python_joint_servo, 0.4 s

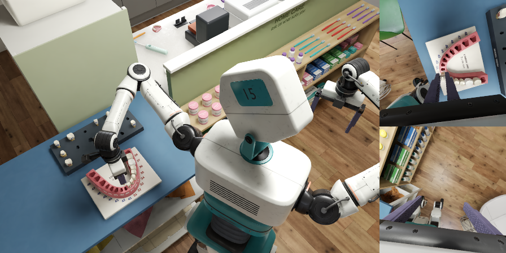R joints 131 35 -103 98 -56 97 -119, 412 -155 293, 0 0 -100, 0 -100 0, 128. L joints 124 64 50 133 74 87 -51, -141 437 144, 0 1 -100, 49 87 0, 16. Torso joints 388. Base. Camera -471 -140 1235, 50 35 -79, 54 -84 -4
right.servo_j([2.287, 0.617, -1.800, 1.703, -0.974, 1.697, -2.086])
right.gripper.move(0.128)
left.servo_j([2.157, 1.111, 0.867, 2.320, 1.285, 1.521, -0.885])
left.gripper.move(0.016)
torso.move(0.388)
base.move(0.000, 0.000, 0.000)

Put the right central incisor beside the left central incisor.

left.servo_j([2.162, 1.110, 0.895, 2.312, 1.297, 1.498, -0.872])
left.gripper.move(0.000)
